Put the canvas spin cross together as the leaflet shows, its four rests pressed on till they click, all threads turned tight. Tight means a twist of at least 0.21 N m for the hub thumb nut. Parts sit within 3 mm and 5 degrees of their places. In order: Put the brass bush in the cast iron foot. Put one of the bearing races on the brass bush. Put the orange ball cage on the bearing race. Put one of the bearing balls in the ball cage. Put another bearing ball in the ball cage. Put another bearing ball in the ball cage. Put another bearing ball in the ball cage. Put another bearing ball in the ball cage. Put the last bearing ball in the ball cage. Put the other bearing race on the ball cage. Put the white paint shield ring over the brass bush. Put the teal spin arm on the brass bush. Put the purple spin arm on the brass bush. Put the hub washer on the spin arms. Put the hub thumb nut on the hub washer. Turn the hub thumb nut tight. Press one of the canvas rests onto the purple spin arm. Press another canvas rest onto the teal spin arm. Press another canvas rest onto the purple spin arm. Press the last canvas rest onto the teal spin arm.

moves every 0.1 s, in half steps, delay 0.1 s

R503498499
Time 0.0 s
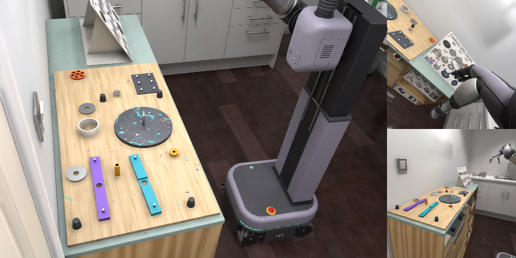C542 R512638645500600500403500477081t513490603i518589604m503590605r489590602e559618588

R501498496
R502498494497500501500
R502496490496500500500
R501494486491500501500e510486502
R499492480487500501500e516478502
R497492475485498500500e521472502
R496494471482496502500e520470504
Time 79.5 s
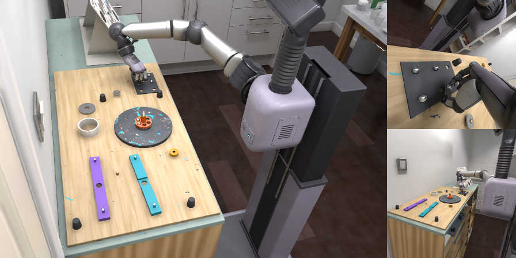C542 R466717549500600500577500436003t514527590i515549592m506537555r492535549e519666564

R526442377500428500500
R529438365500422500500
R530436361500418500500e462432439
R530436361500418500500e462410421
R530440363500416500500e464404405
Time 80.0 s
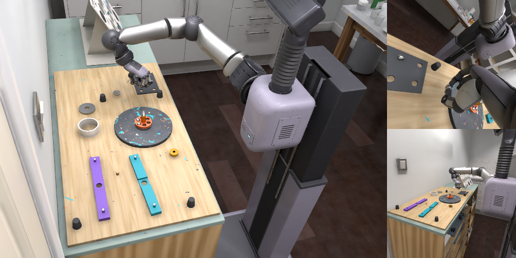C542 R471706524500600500598500482003t514527590i515549592m506537555r492535549e513658557

R531448368500414498500
R528466379500414498500
R524484395500418500500
R518500420500436500500
R512512441498458500500
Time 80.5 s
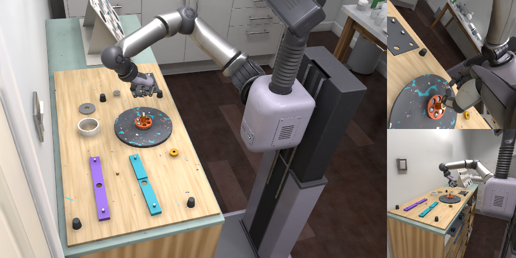C542 R476696498500600501590500543003t514527590i515549592m506537555r492535549e506643537

R512534451498478500500
R511556455
R509574463
R506580475
R503568486
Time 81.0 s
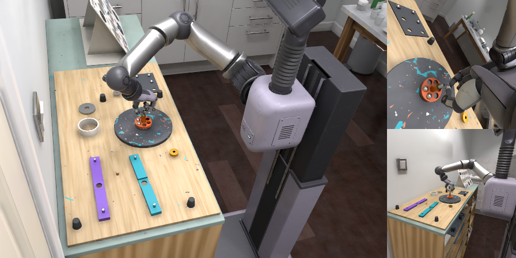C542 R478705487500600500580500560003t514527590i515549592m506537555r492535549e502644528

R503550495
R502530499
R502514499t501502499i501497498m500500499r500501499
Rt500501500i500499500m500500499r500501500
R502500499500502500500t500499500i500501500m500500501r500499500
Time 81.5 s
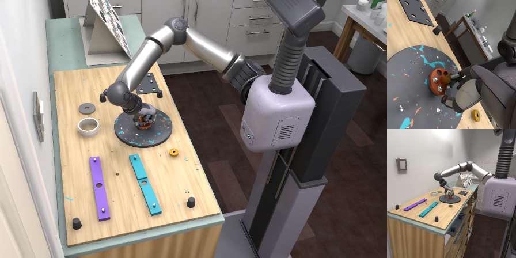C542 R479715485500600500580500559003t514527590i515549592m506537555r492535549e499648526

R502500499t500498500i500502500m500500501r500499501
Rt500496500i499506500m500500502r500499502
Rt500497500m500500504r500499504
Rt500499500m500500505r500499505
Rm500500505r500500504
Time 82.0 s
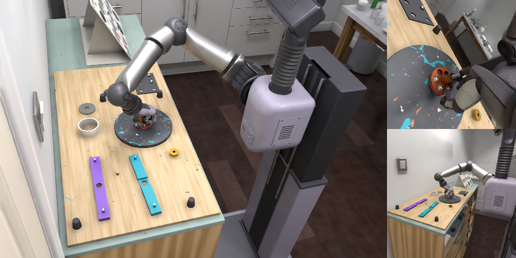C542 R479715485500600500581500559008t514524590i515553592m506537557r492534551e499648526

hold
R502490499t500498500i500502500r500500502
R502476499m500500501r500500501
R501456504
R502436517
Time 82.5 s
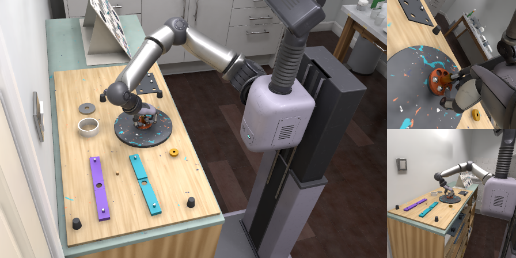C542 R479714485500600500581500559011t514523590i514556592m506537562r492534555e499647526

R501434531e519482533
R502444544
R500462549502510500500
R500476549502526500500
R501488562502546500500
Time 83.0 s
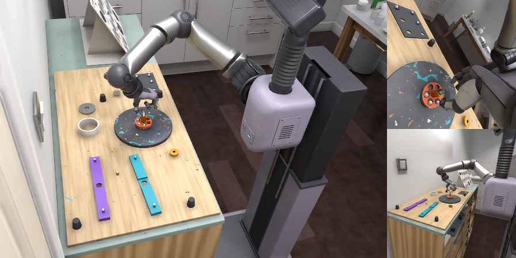C542 R478703492500600499582500558012t514522590i514556592m506537562r492534555e503644533

R501496581500566500500
R501504605500578500500
R501514622500584500500
R500522632500582500500
R500528634500580500500
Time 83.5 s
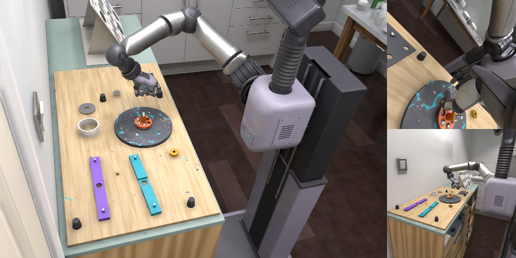C542 R478702510500600500599501515012t514522590i514556592m506537562r492534555e511648550

R499532636500578498500
R499534636500578498500
R501532628502576499500
R501532614502574500500
R501528589502560500500
